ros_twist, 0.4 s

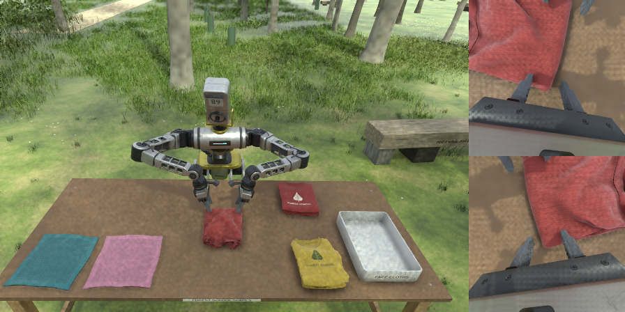R 411 -61 794, 9 30 -95, 99 -7 7, 54. L 419 83 793, 5 -31 -95, -100 4 -7, 54. Base. Camera 1504 -30 1803, -84 7 -54, 7 100 2

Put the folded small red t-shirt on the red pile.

right_twist: {linear: {x: 0.001, y: -0.003, z: -0.049}, angular: {x: 0.00, y: 0.02, z: 0.02}}
right_gripper: {position: 0.054}
left_twist: {linear: {x: 0.003, y: -0.002, z: -0.047}, angular: {x: 0.00, y: 0.00, z: 0.00}}
left_gripper: {position: 0.054}
cmd_vel: {linear: {x: 0.000, y: 0.000}, angular: {z: 0.000}}
